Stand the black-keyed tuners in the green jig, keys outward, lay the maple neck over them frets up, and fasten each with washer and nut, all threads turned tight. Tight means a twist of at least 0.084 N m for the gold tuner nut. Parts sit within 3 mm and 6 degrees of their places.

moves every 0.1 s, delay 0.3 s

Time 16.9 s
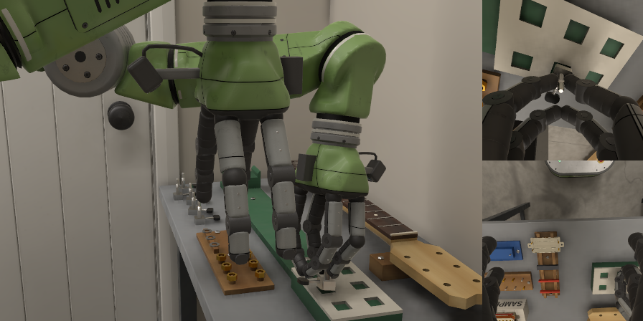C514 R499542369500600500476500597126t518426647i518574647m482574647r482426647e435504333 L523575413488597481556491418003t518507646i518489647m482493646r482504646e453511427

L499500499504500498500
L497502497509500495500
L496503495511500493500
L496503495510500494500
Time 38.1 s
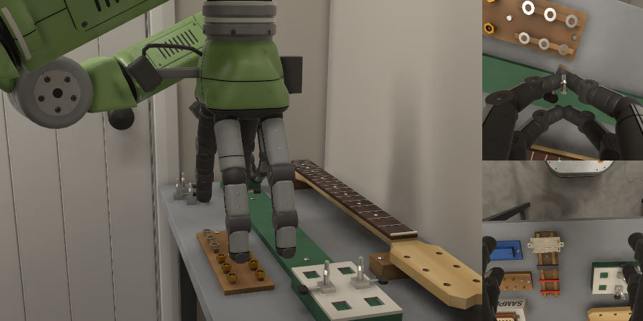C514 R499542370500600500476500597126t518426647i518574647m482574647r482426647e436503333 L501565481507600498452505588003t519510646i518492646m482496646r482507646e435524442

L536499449497493496500
L534501450496493496500
L532503454496494496500
L526508462497495496500
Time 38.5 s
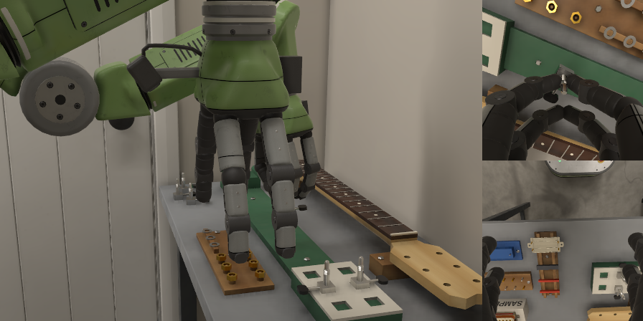C514 R499542370500600500476500597126t518426647i518574647m482574647r482426647e435503333 L520566455514599495443512581003t519510646i518492646m482496646r482507646e440525437

L518514472498496497500
L510516485
L503513494
L500507499
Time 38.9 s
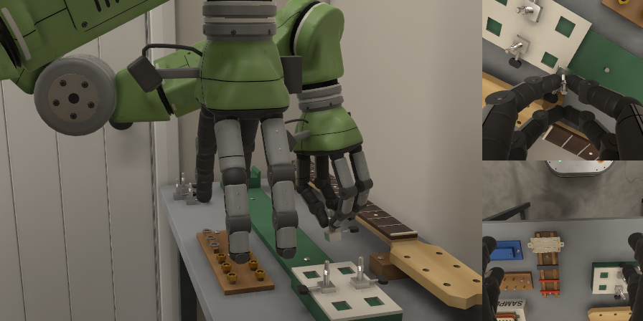C514 R499542369500600500476500597126t518426647i518574647m482574647r482426647e435503333 L534568436519598492436518575003t519510646i518492646m482496646r482507646e448524432

Lt500493497i500511496m500511495r500490496
Lt500496498i500507497m500507497r500494497
Lt500497499i500505498m500505498r500495498
Li500506498
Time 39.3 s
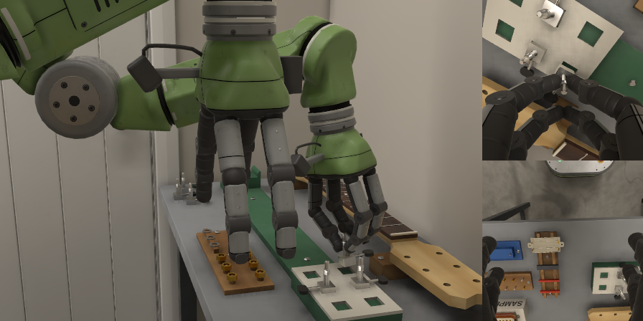C514 R499542369500600500476500597126t518426647i518574647m482574647r482426647e435503333 L537573432520598492435519574003t519510646i518492646m482496646r482507646e448525431

hold
Lt500495498
L499499501
hold
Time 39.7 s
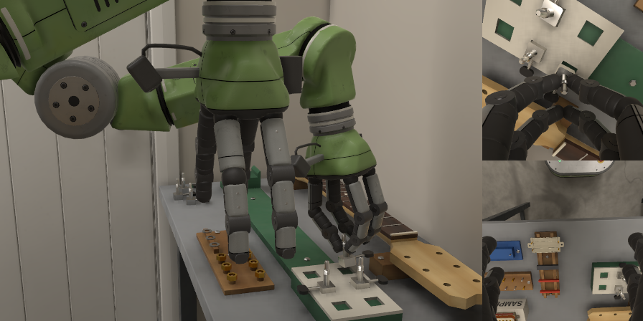C514 R499542369500600500476500597126t518426647i518574647m482574647r482426647e435503333 L537573432520598492435520574004t519511647i518491646m482495646r482508646e448525431

hold
hold
L499503499499499498500
L498505499499499496500
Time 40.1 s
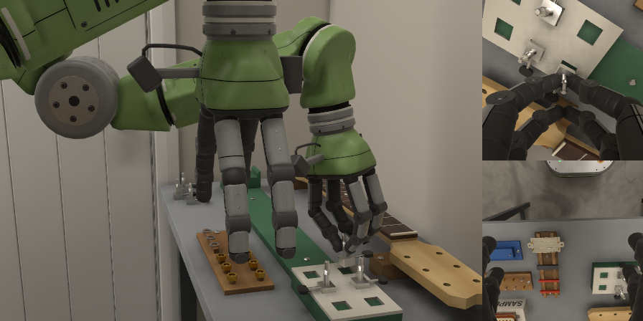C514 R499542369500600500476500597126t518426647i518574647m482574647r482426647e435503333 L537573432520598492435520574004t519511647i518491647m482495646r482508646e448525431

L498504500
L499502501
L498501501
hold
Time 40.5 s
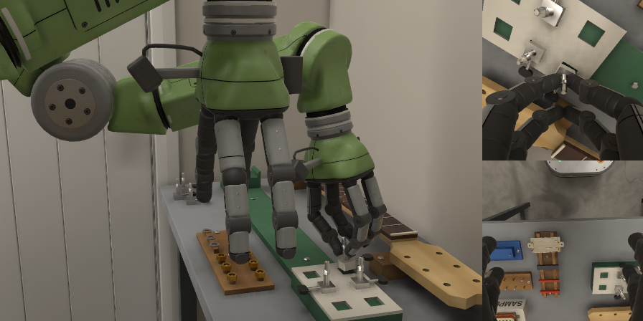C514 R499542369500600500476500597126t518426647i518574647m482574647r482426647e435503333 L537575432523597491435522573004t519511647i518491647m482495646r482508646e446526431

L498499500
L498500500
L499501500502500504500
L502501498505500509500
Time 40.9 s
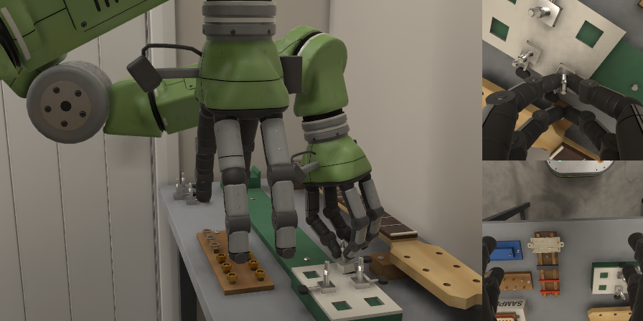C514 R499542369500600500476500597126t518426647i518574647m482574647r482426647e435503333 L536575432523597491435522573004t519511647i518491647m482495646r482508646e446526431

L504501497507500511500
L504502497506500510500i500507497m500506497
L503501498504500507500
L501500498503500504500
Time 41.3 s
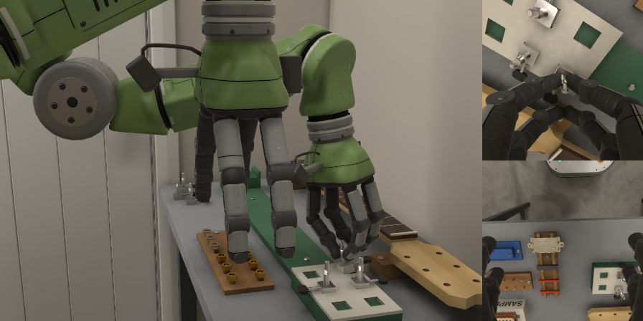C514 R499542369500600500476500597126t518426647i518574647m482574647r482426647e435503333 L536576432517598494434516573004t519511647i518491647m482495646r482508646e449524430

L499500499
hold
hold
hold
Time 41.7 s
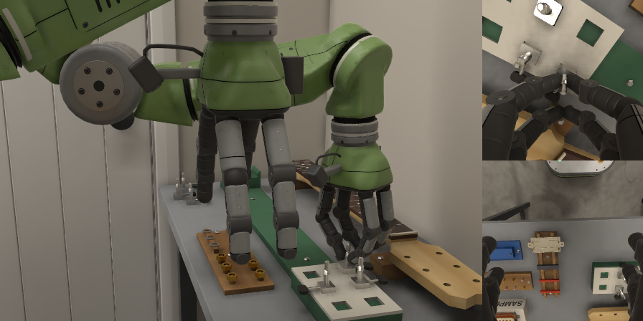C514 R499542369500600500476500597126t518426647i518574647m482574647r482426647e435503333 L538577431506600501433503574004t519511646i518491646m482495646r482508646e457520429

Lt500497499i500505498m500505498r500495498
Lt500499499i500502499m500502499r500498499
Lt500501500i500499500m500499500r500501500
Lt500501500i500499500m500499500r500501500
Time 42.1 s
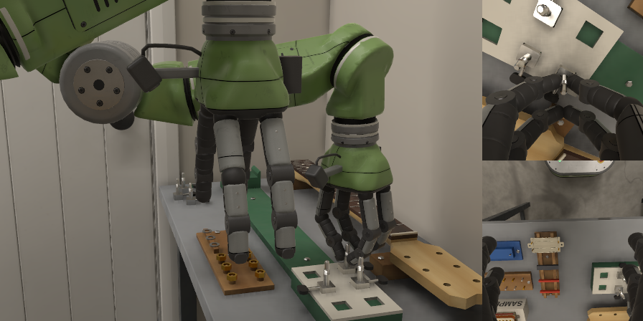C514 R499542369500600500476500597126t518426647i518574647m482574647r482426647e435503333 L538577431506600502433503574004t519511646i518491646m482495646r482508646e457520428

Lt500502500i500498500m500498500r500502500
Lt500503500i500497500m500497500r500503500
Lt500506500i500494500m500493500r500507500
Lt500504500i500494500m500490500
Lt500502500r500505500
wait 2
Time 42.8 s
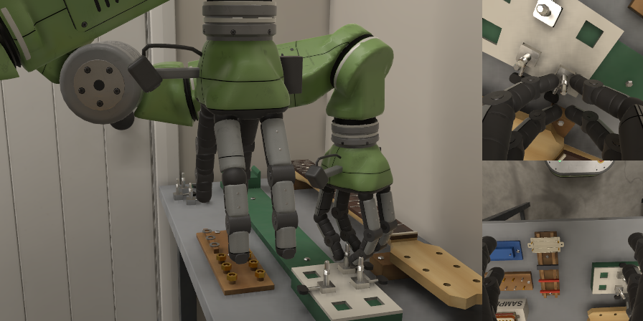C514 R499542369500600500476500597126t518426647i518574647m482574647r482426647e435503333 L538577431506600502433502574012t519515647i518487647m482491646r482512646e457520428

hold
L499488500
L498476502500501500500
L492467512500504500500
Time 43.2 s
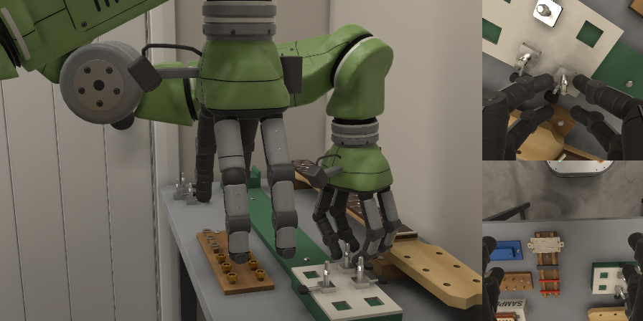C514 R499542369500600500476500597126t518426647i518574647m482574647r482426647e435503333 L538577431506600502433503574018t519517647i518483647m482483646r482516646e457520428

L484464524500508501500
L475475537500513501500
L469490547501517501500
L467497551501518502500
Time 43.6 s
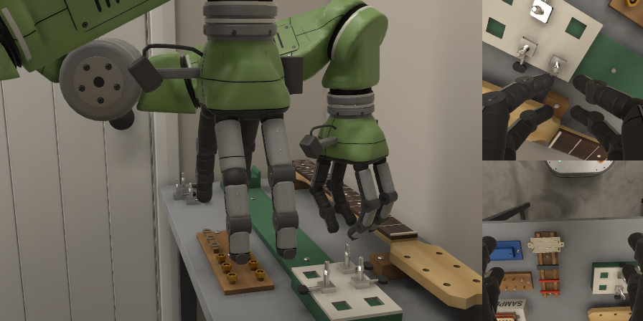C514 R499542369500600500476500597126t518426647i518574647m482574647r482426647e435503333 L536566435506600502436503577018t519517647i518483647m482483646r482516646e457519429

L467499552501518502500
L467501551501518502500
L466501550501518502500
L466500550501518502500
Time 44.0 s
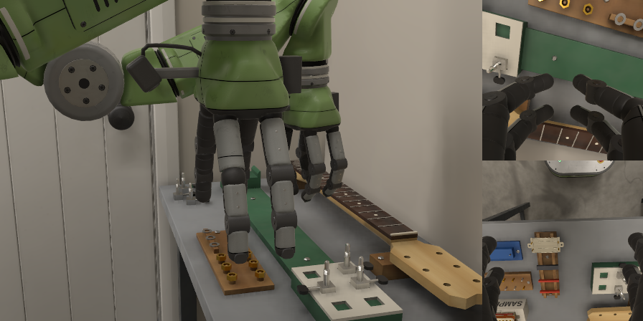C514 R499542370500600500476500597126t518426647i518574647m482574647r482426647e435503333 L523561455505600501457502590018t519517647i518483647m482483646r482516646e449520436

L466500550501518502500
L466500551501518502500
L466500551501518501500
L466500550501518501500
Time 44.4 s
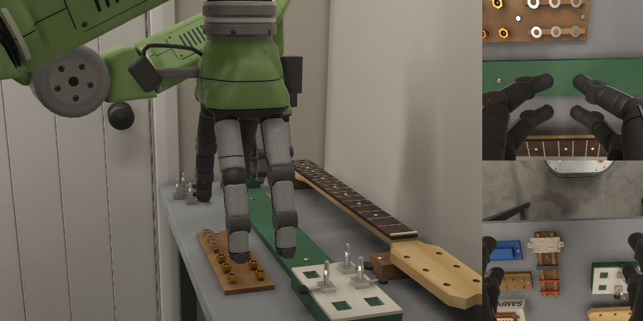C514 R499542370500600500476500597126t518426647i518574647m482574647r482426647e435503333 L508562477503600500483501599018t519517647i518483647m482483646r482516646e441520443

L465500549501518502500
L465500550501518501500
L467503549501517501500
L471512541501515501500
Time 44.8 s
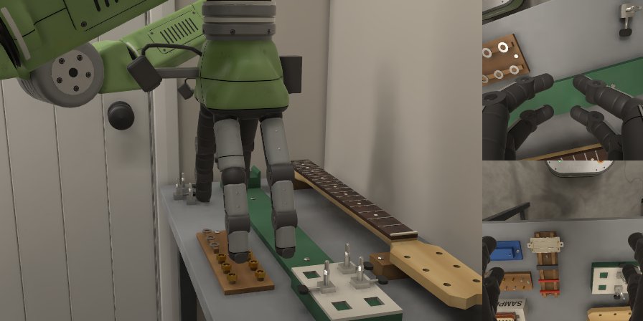C514 R499542370500600500476500597126t518426647i518574647m482574647r482426647e435503333 L493562500502600499511501599018t519517647i518483647m482483646r482516646e436518450

L478521530501511501500
L488523516501506501500
L496518504
L500510498
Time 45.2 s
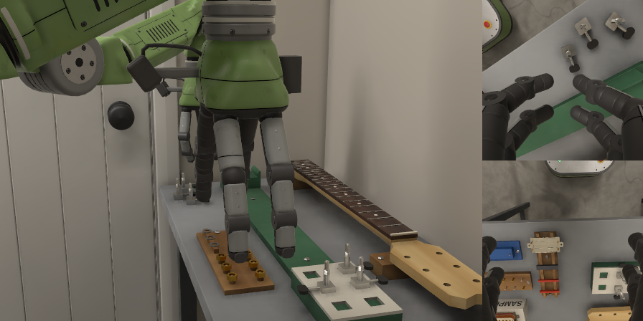C514 R499542370500600500476500597126t518426647i518574647m482574647r482426647e435503333 L479566519500600499534501594018t519517647i518483647m482483646r482516646e434516458

hold
hold
L499499499
L499501499
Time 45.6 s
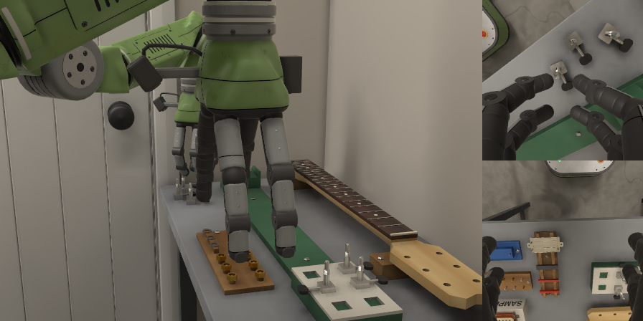C514 R499542370500600500476500597126t518426647i518574647m482574647r482426647e435503333 L478573522499600499537501593018t519517647i518483647m482483646r482516646e433518460

L500507496500502499500
L500513493500504499500
L499518494
L500520496
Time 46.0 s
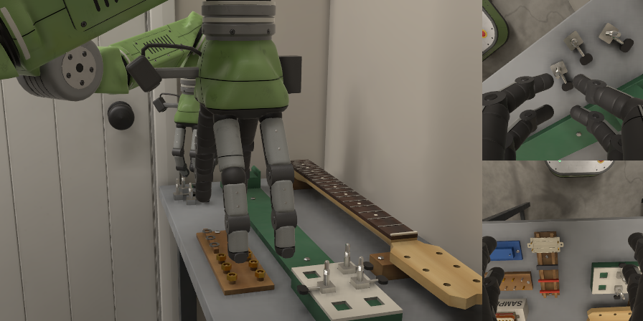C514 R499542370500600500476500597126t518426647i518574647m482574647r482426647e435503333 L478573522500600500537500593018t519517647i518483647m482483646r482516646e433518460

L500516498
L499509499
L499503500501500500500
hold
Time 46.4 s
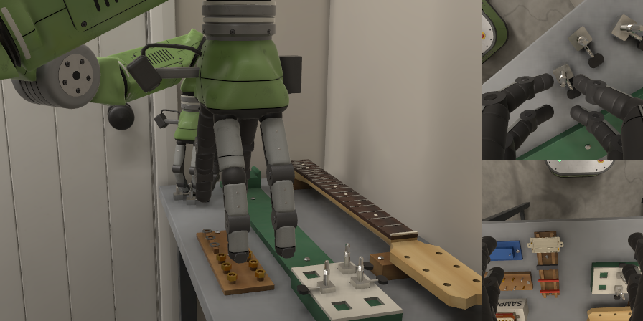C514 R499542370500600500476500597126t518426647i518574647m482574647r482426647e435503333 L478582520500600499540501592018t519517647i518483647m482483646r482516646e432520458

hold
hold
hold
hold
L499499498
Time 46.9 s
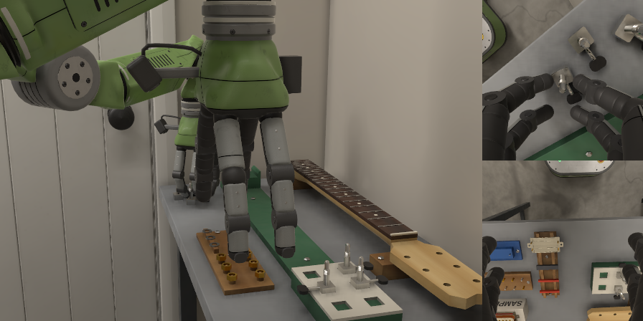C514 R499542370500600500476500597126t518426647i518574647m482574647r482426647e435503333 L478583520500600500540500592018t519517647i518483647m482483646r482516646e432521458

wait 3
Lt500495500i500505500m500505500r500496500
hold
Lt500495500i500505500r500495500
Lt500495500i500505500m500505500r500495500
Lt500495500i500505500m500505500r500495500
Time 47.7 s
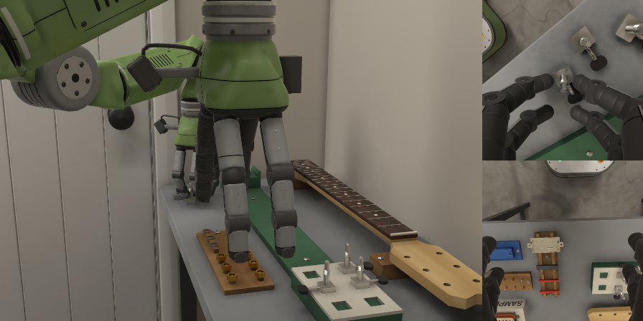C514 R499542370500600500476500597126t518426647i518574647m482574647r482426647e435503333 L478583520500600500540500592017t519516647i518484647m482484647r482516646e432521458

Lt500495500i500505500m500505500r500495500
Lt500501500i500500499m500505500r500495500
Li500500499m500505500r500495500
L500499499t500495498i500507497m500504498r500496498
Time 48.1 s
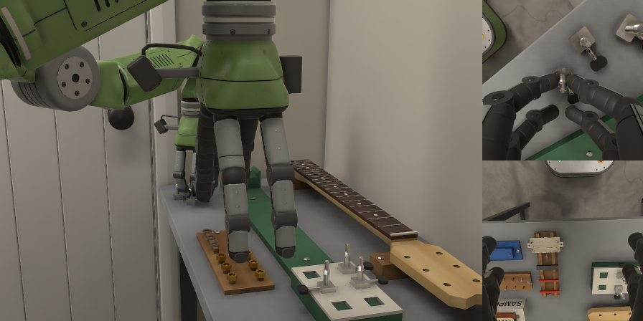C514 R499542370500600500476500597126t518426647i518574647m482574647r482426647e435503333 L478583520500600500540500592006t519510647i518489647m482490647r482510647e432521458

Lt500490496i500513495m500509495r500492495
Lt500488495i500516493m500512493r500488493
Li500515494
Lr500489495
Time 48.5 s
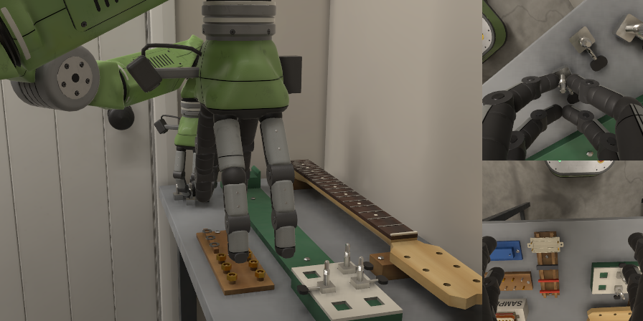C514 R499542370500600500476500597126t518426647i518574647m482574647r482426647e435503333 L478583520500600500540500592006t519511647i518489647m482493647r482507647e432521458

hold
Lt500493497i500511496m500507497r500493497
L499499499t500495498i500507497m500503498r500497498
hold
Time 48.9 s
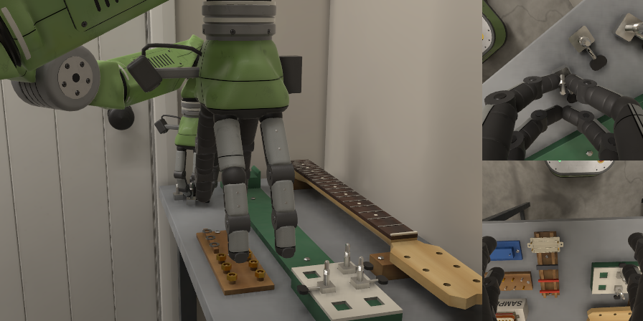C514 R499542370500600500476500597126t518426647i518574647m482574647r482426647e435503333 L478583520500600500540500592002t519509647i518490647m482495646r482506646e432521458

L499493499i500508497
L499483499r500496499
L502470493500505500500
L506459482499513501500
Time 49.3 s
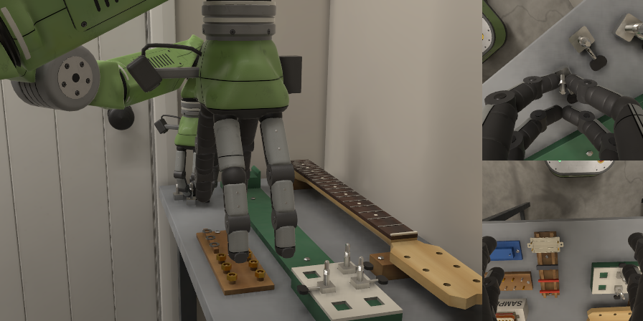C514 R499542370500600500476500597126t518426647i518574647m482574647r482426647e435503333 L478583520500600500540500592003t519509647i518490647m482494645r482507645e432521458

L512463467498525501500t500494498i500510496m500505498r500494498
L518479451497539502500t500493497i500511495m500507497r500493497
L521491441496547502500t500492497i500512495m500508497r500492497
L522496439495550501500t500491496i500513494m500509496r500491496
